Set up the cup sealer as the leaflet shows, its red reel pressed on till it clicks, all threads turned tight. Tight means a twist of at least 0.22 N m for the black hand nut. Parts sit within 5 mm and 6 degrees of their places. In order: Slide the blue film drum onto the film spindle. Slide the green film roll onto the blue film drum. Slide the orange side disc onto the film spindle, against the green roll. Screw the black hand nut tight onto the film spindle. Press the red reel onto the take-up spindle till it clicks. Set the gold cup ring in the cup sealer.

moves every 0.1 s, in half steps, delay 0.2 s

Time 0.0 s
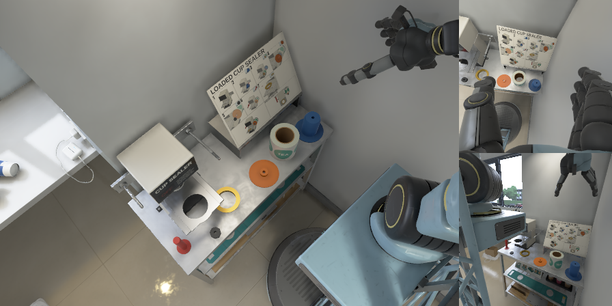C563 R584655398456573552565487574152t500408676i530590678m500590678r470590678e589529278

hold
B496500500
B485500500
B469500500
B455500501
B445500501
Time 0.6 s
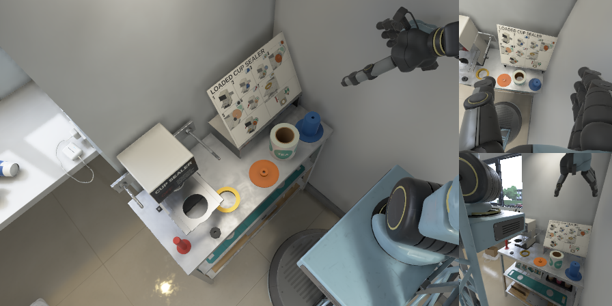C563 R585655397456573552565487574152t500408676i530590678m500590678r470590678e590529276

B439500501
B437500500
B440500501
B447500501
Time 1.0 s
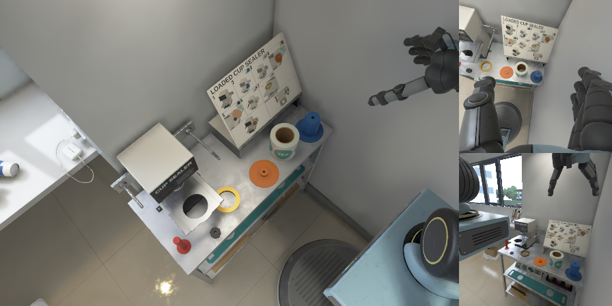C563 R601655378456573552565487575152t500408676i530590678m500590678r470590678e604529260

B458500501
B473500500
B488500500
hold
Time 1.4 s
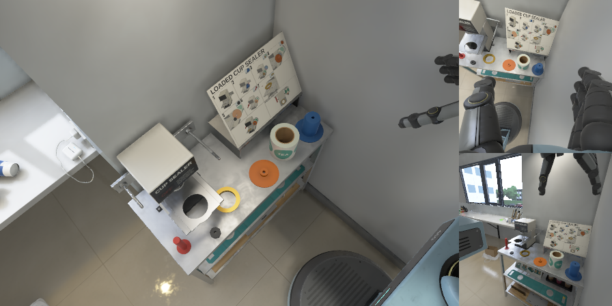C563 R614655363456573552565486575152t500408676i530590678m500590678r470590678e618529244

hold
hold
hold
hold
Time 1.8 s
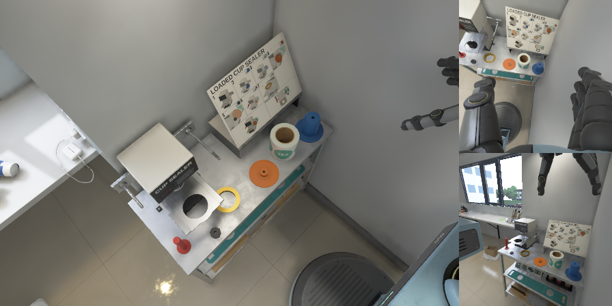C563 R614655362456573552565487575152t500408676i530590678m500590678r470590678e620529242

hold
hold
R501506498e500506500
R500516500e500516500
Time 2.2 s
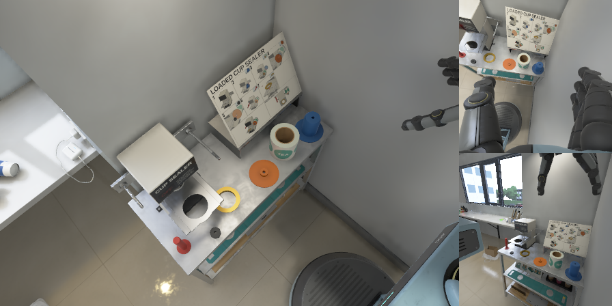C563 R615655362456573552565487575152t500408676i530590678m500590678r470590678e620529242

R500530500e500530500
R499540502e500540500
R500548500e501544503
R500554500e504544508
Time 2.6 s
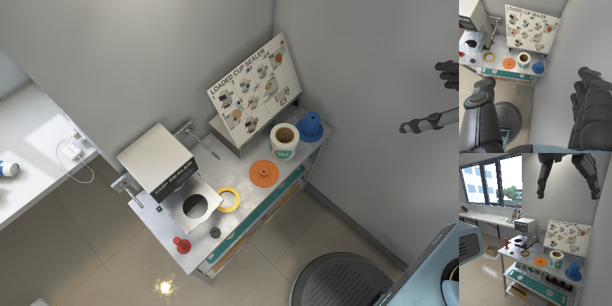C563 R615658362456573552565487575152t500408676i530590678m500590678r470590678e620532242

R500554500e504544508
R500548500e501544503
R500544500e498544499
R501544498e498544499
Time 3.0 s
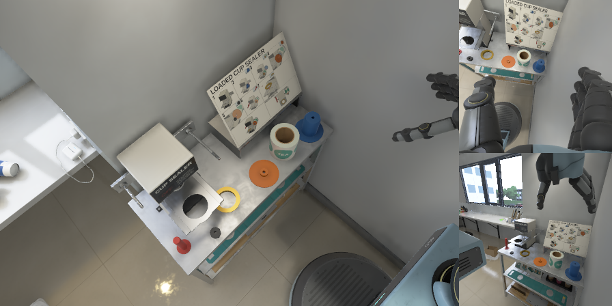C563 R615670362456573552565487575152t500408676i530590678m500590678r470590678e620540243

R500542500e499544497
R500542500e501544498
R500540500e501544498
R500544500e500544500
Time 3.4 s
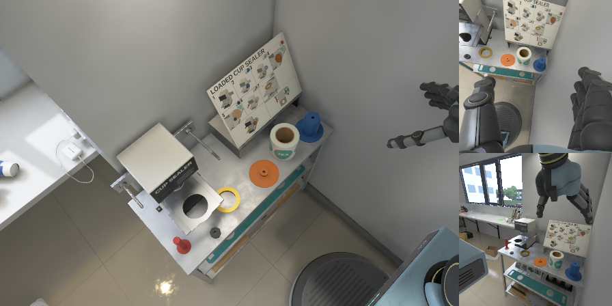C563 R615678362456573552565487575152t500408676i530590678m500590678r470590678e620549243

R500544500e500544500
R500546500e499544502
R500542500e500544500
R500542500e499544497
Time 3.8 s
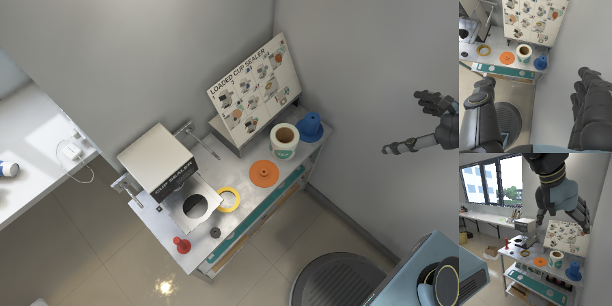C563 R615688362456573552565487575152t500408676i530590678m500590678r470590678e620558243

R500544500e500544500
R500542500e500544500
R500542500e500544500
R500540500e499544496
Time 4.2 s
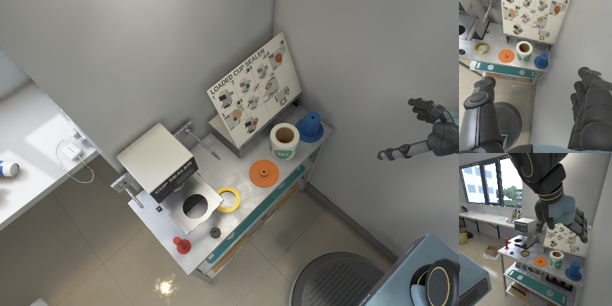C563 R615695362456573552565487575152t500408676i530590678m500590678r470590678e620567243

R500534500e497546490
R500522500e496538488
R500512500e496520492
hold
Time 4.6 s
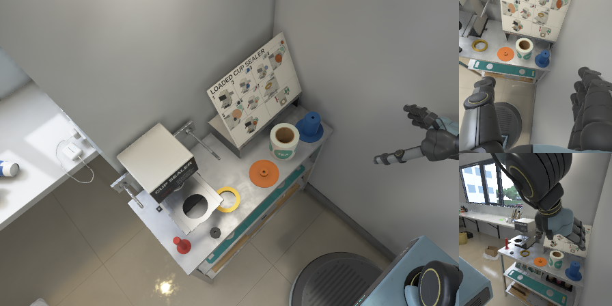C563 R615703362456573552565487575152t500408676i530590678m500590678r470590678e620576243

hold
hold
hold
hold
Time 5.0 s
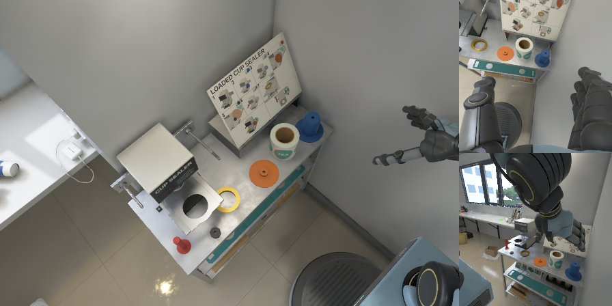C563 R614705362456573552565487575152t500408676i530590678m500590678r470590678e620579242

hold
R502506501499498497500
R504512501500496494500
R505520504500492487500
R504526506502488484500
R506532506501486479500
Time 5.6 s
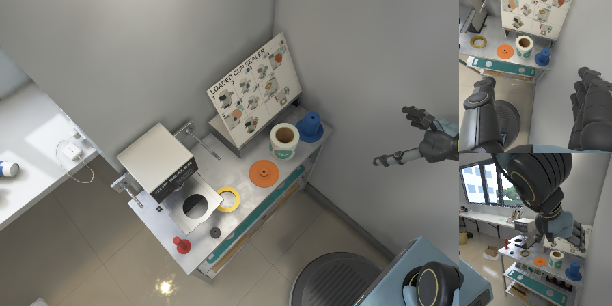C563 R615706362457574551563485576152t500408676i530590678m500590678r470590678e620579243

R507540509500484477500
R509544512501480473500
R508548513503476469500
R509550516504472465500
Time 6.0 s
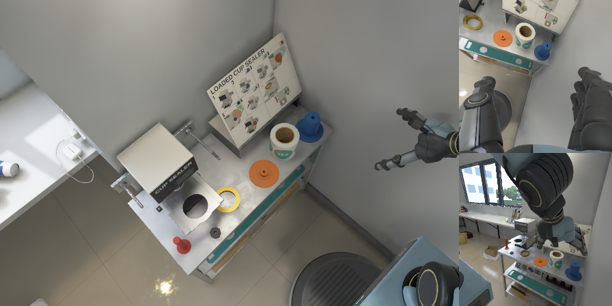C563 R616713364463580547552476582152t500408676i530590678m500590678r470590678e621578248

R510550519503470461500
R509552522504466459500
R506550525507462458500
R504550529508458458500
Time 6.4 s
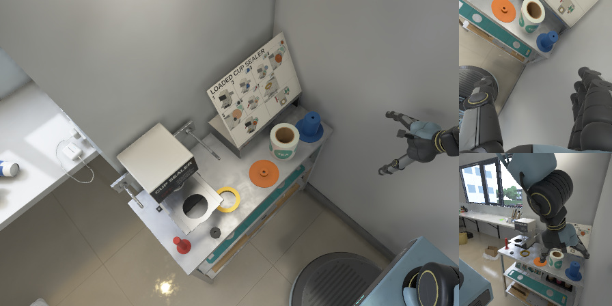C563 R619724367475587543526464589152t500408676i530590678m500590678r470590678e624578258

R501548534509456457500
R497548537510454455500e491510573
R489544543512452455500e483512572
R481542546514446454500
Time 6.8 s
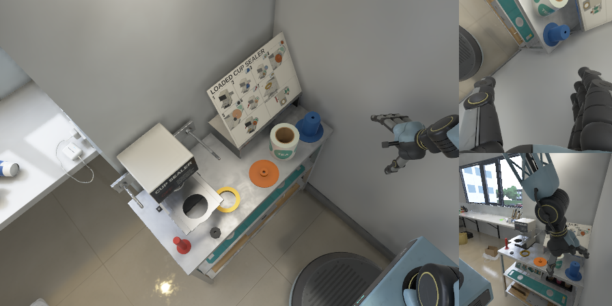C563 R620733372487590542492457590152t500408676i530590678m500590678r470590678e625579272

R474542550516446455500
R468536548517448459500
R459532545516448461500
R452528546515448463500e471524564
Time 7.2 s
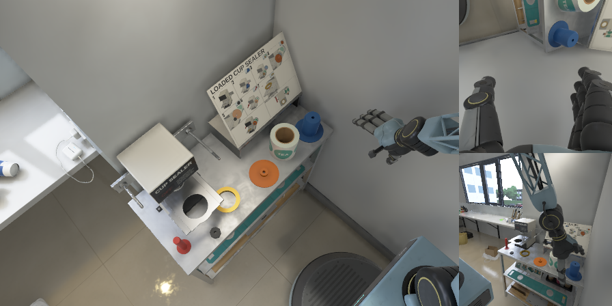C563 R617741382499588547449459576152t500408676i530590678m500590678r470590678e621582286

R446526544516450466500
R441524541518452468500
R437522535519452471500
R432520531518454474500
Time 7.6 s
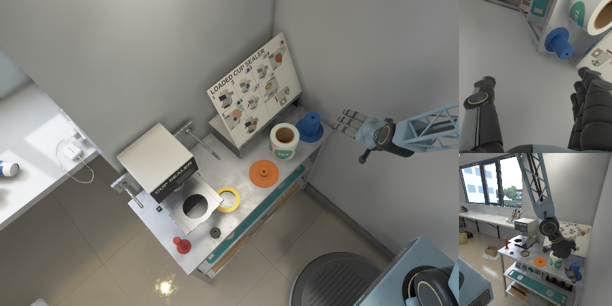C563 R606748392502582558414472542152t500408676i530590678m500590678r470590678e615587300

R434518525516458478500
R438516520516462480500
R439514516515466482500
R445512512514470486500
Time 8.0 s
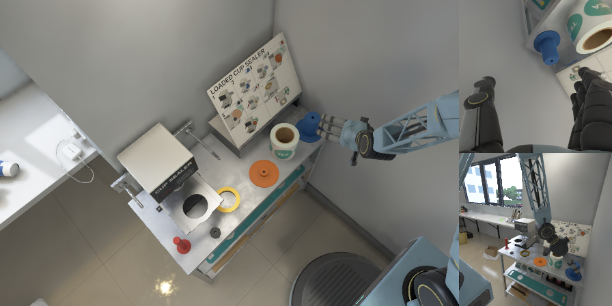C563 R593752399497575567402486511152t500408676i530590678m500590678r470590678e608592309

R452510509512474489500
R459508507510478491500
R466508505509484493500
R476506502506488496500e495510515
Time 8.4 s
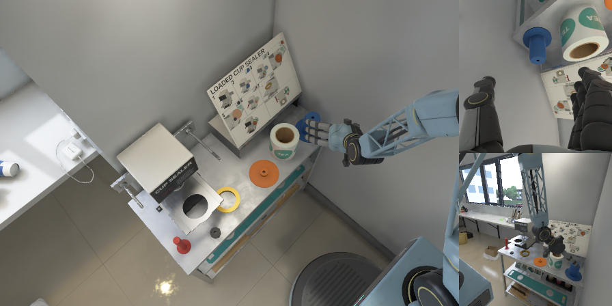C563 R582754401490569572401496490152t500408676i530590678m500590678r470590678e602596315

R487502500e503504510
Re505502504
R498500499500498500500
hold
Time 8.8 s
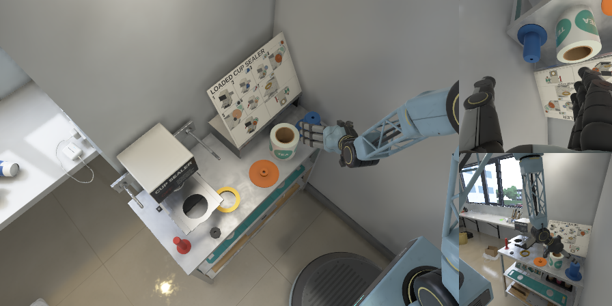C563 R577755402487567573402500483152t500408676i530590678m500590678r470590678e600598318

hold
hold
hold
R507516509502498501500t500501500i500499500m500499500r500499500
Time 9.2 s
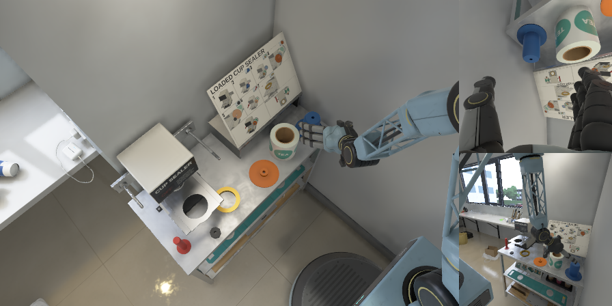C563 R577755402486567573402500482152t500408676i530590678m500590678r470590678e600598318

R514534520504494499500t500505500i500495500m500495500r500495500
R524558534506488500500t500508500i500492500m500492500r500492500
R525570543508484503500t500510500i500490500m500490500r500490500
R525582549509482503500t500510499i500490499m500490499r500490499e541584610
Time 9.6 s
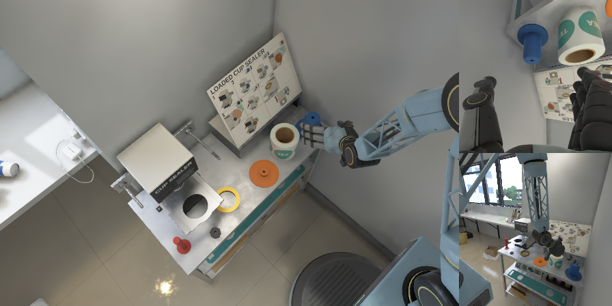C563 R579759404485566574402500479152t500411676i530587679m500587679r470587679e601601322

R520588556509480503500t500509499i500489499m500489499r500489499
R512588557509482503500t500507500i500489500m500489500r500489500
R504582554509482503500t500506500i500489500m500489500r500489500
R495564543508486503500t500506500i500489500m500489500r500489500
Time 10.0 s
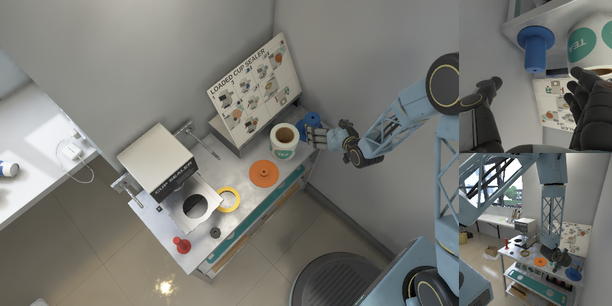C563 R583776415474561575406500467127t500422676i530573678m500573678r470573678e607616343

R494548534505490504500t500507500i500489500m500489500r500489500
R493524519t500508499i500495500m500495500r500495500
R498510506502498501500t500509499i500496500m500496500r500496500
Rt500510500
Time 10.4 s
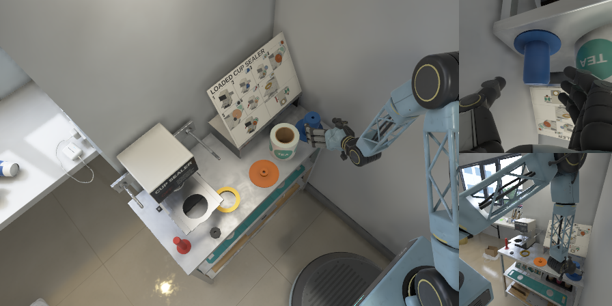C563 R582788423466558575409500459108t500429676i530560678m500560678r470560678e611632356

Rt500505501i500494500m500494500r500494500
Rt500499500i500499500m500499500r500499500
Rt500501500
R496504505t500504499i500498500m500498500r500498500
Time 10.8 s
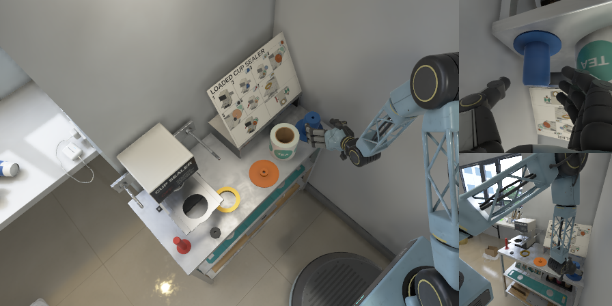C563 R582789423466557575409500459097t500437676i530558678m500558678r470558678e611634357

R490516518t500506500i500496500m500496500r500496500
R483530530t500506500e495532520
R478538539t500505500e494540523
R478538543
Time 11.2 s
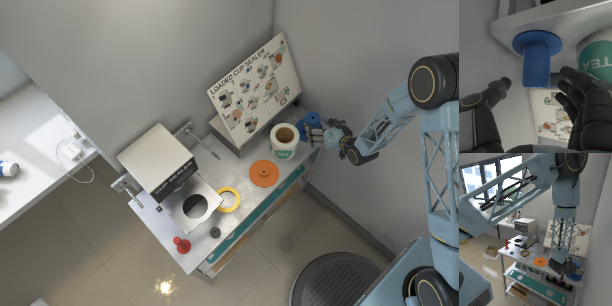C563 R581791425466557575409500459090t500440676i530554678m500554678r470554678e611635358

R481532542t500503500i500497500m500497500r500497500
R484526534t500510500i500493500m500493500r500493500
R489518524t500501500i500499500m500499500r500499500
R495512515i500502500m500502500r500502500
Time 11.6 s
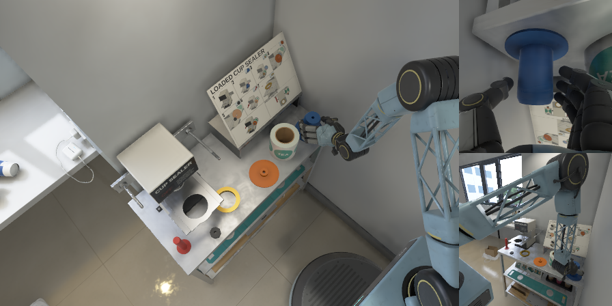C563 R576798434466557575409500458084t500444676i530552678m500552678r470552678e609643363

hold
hold
hold
hold
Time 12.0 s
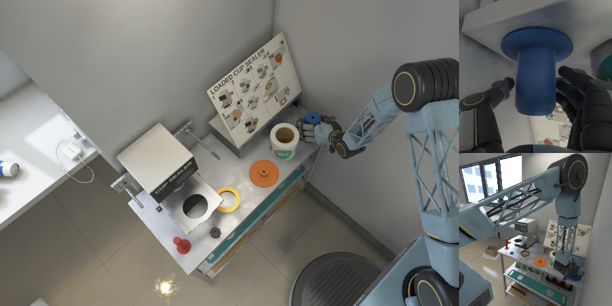C563 R575800436466557575409500458083t500446676i530552678m500552678r470552678e607646364

Rt500501500i500498500m500498500r500498500
Rt500505500i500495500m500495500r500495500
Rt500508500i500492500m500492500r500492500
Rt500511500i500489500m500489500r500489500
Rt500512500i500488500m500488500r500488500
R500500500t500501500i500501500m500499500r500501500
Rt500513498i500496499m500494499r500497499
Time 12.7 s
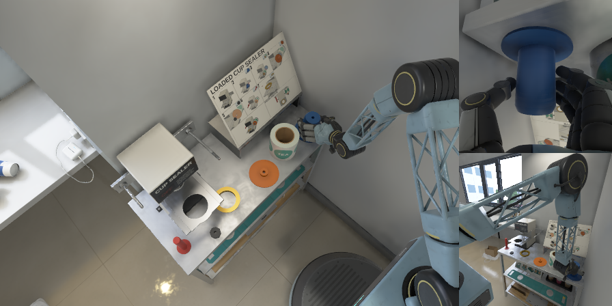C563 R575800436466557575409501459071t500452676i530545678m500546678r470545678e607646364

Rt500529493i500488498m500487498r500491498
Rt500539488i500480496m500479496r500482496
R500496500m500478496r500485497
R501482498499500502500t500539487i500476495m500474495r500482496
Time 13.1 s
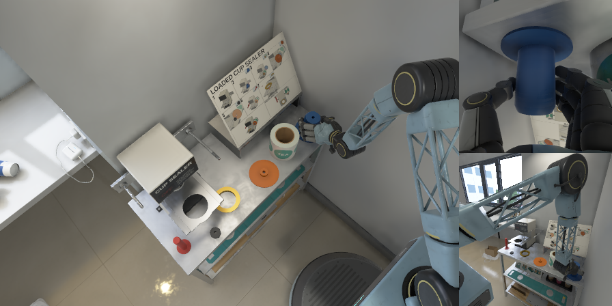C563 R575800436466557575409500459067t500455676i530544678m500545678r470540677e608646364

R503460497496504505500
R507436492492510512500
R508418488487516519500e543424458
R507414486484520522500e549418452
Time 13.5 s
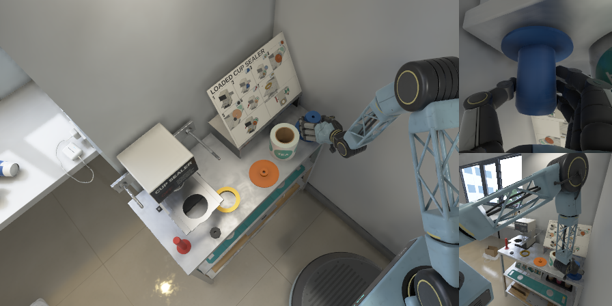C563 R576797436466557575409498459065t500457675i530544678m500545678r470539677e609643363

R508418484481522523500
R503432484484518520500
R500446487488514517500
R500470494492508510500
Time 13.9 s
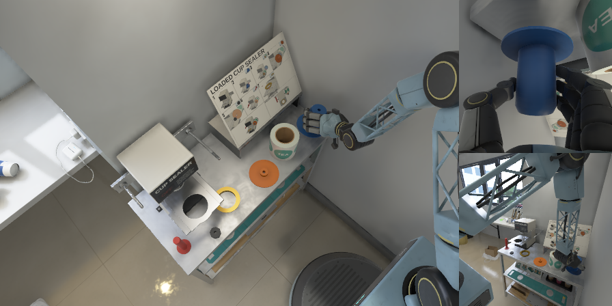C563 R577781433468560573405482473065t500457675i530544678m500545678r470538677e617628354

hold
hold
R500500500
hold
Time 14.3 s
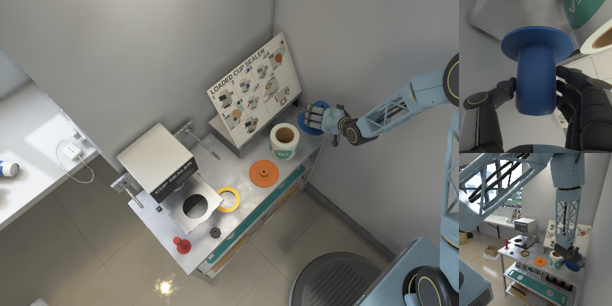C563 R577774432468562571406473481065t500457675i530544678m500545678r470538677e620621348

hold
R498488495497504503500
R497476490493510508500
R493460483488516515500
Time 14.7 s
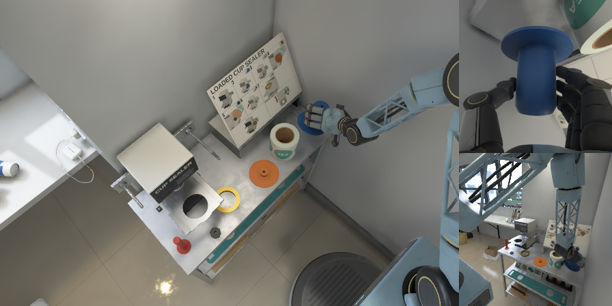C563 R578774432468562571406473481065t500457675i530544678m500545678r470538677e620621349

R491454478487518519500
R486450474484522522500
R479448469481524525500
R475450468481526525500
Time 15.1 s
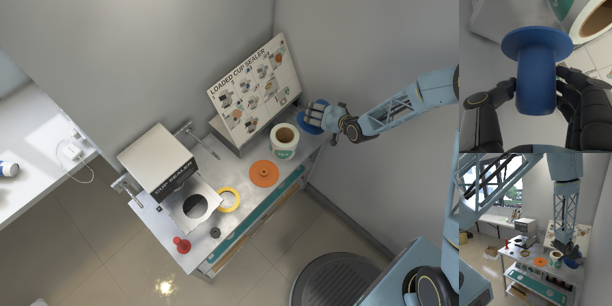C563 R577769430469564570407465490065t500457675i530544678m500545678r470538677e622615343

R474458465481526525500
R468466463481526523500
R465470462479526522500e501472466
R461474461481526523500e498476470
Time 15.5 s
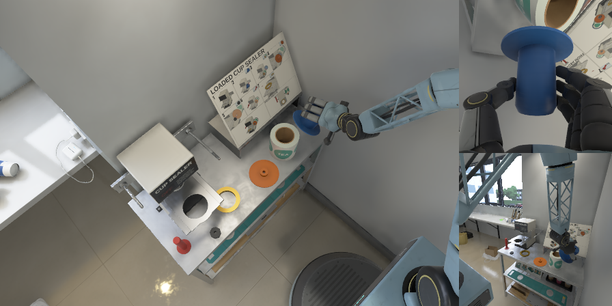C563 R573759423470567567414450511065t500457675i530543678m500545678r470538677e623607334

R461478461481526525500e493480472
R457484459481526525500e486482474
R453486458479526522500e485484478
R450492455479526522500e481488481
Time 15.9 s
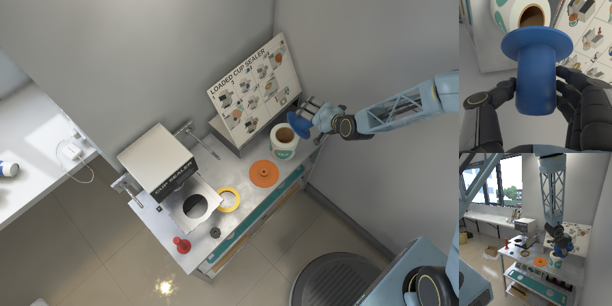C563 R566753416471571564428440534065t500457675i530543678m500545678r470538677e621602327

R450494455481526523500
R447500452481526523500
R447502453479526522500
R447504453479526522500
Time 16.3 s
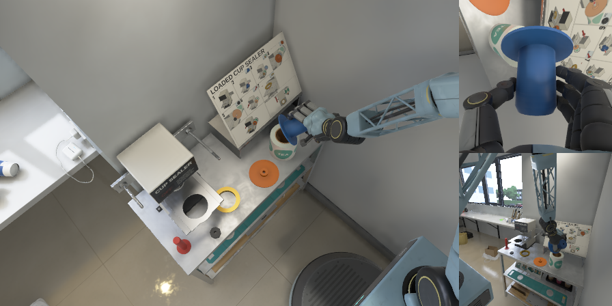C563 R555751406470575559449435557065t500457675i530543678m500545678r470538677e618599323

R445506453479528522500
R443508450479526522500
R442510449479526522500
R443514450479526522500
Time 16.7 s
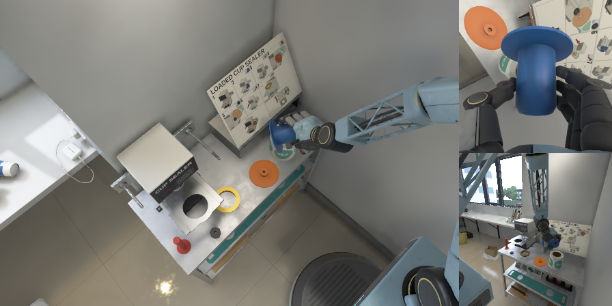C563 R544752396469578554472438574065t500457675i530543678m500545678r470538677e613599322

R443516450479526522500e491514520
R443516450479526522500e495518526
R443516450479528522500e494520528
R443518450477526522500e496524530
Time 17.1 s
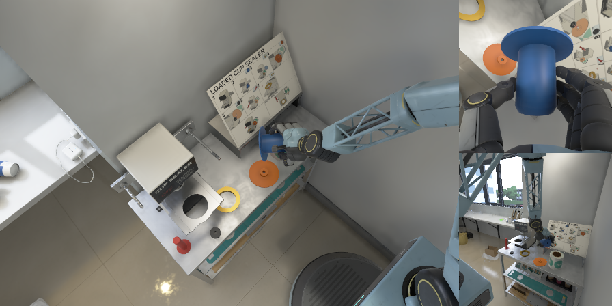C563 R532755386466581548496447585065t500457675i530543678m500545678r470538677e609600324

R445520453477526522500
R446520455479526522500
R446518455479526522500
R445520459477526522500
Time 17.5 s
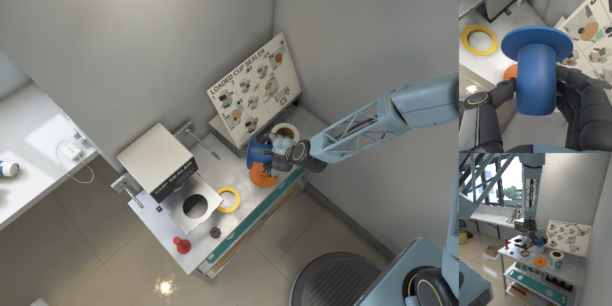C563 R521759376463582543521462590065t500457675i530543678m500545678r470538677e608605330

R445520463477526522500
R446520466477526522500
R449518471477526522500
R449516476477526522500
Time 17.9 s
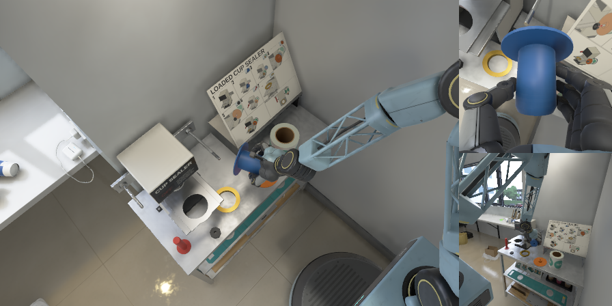C563 R509764367459583538542480588065t500457675i530543678m500545678r470538677e607613339

R451516483477526522500e508562554
R453514488478524520500e510560550
R458510493481522519500e507556545
R467506497485518514500e507544534
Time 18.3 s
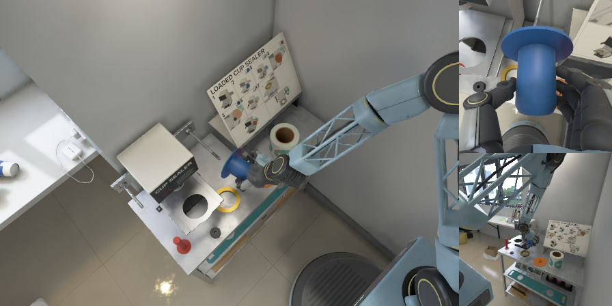C563 R499768362454582534560501580065t500457675i530544678m500545678r470538677e607623349

R477504498488512511500
R489502500494506506500
hold
hold
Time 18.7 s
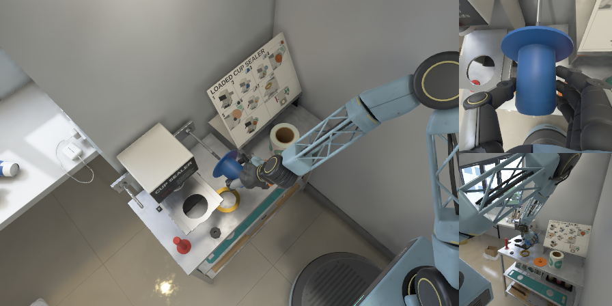C563 R491770361450581530569516570065t500457675i530544678m500545678r470538677e608632356

hold
hold
R491500507500502500500
R483502513500504500500
R477504517
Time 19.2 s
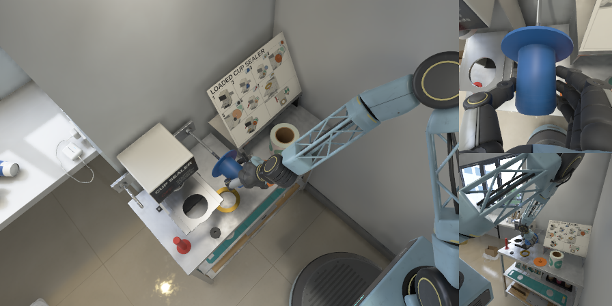C563 R491770361449581530570518570065t500457675i530544678m500545678r470538677e608633357

R481502519500502500500
R483498517502502501500
R486498514
R490498511
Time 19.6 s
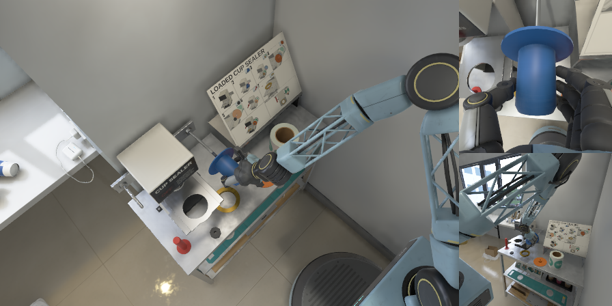C563 R487771364450581531571518568065t500457675i530544678m500545678r470538677e605634357

R492498510
hold
hold
hold
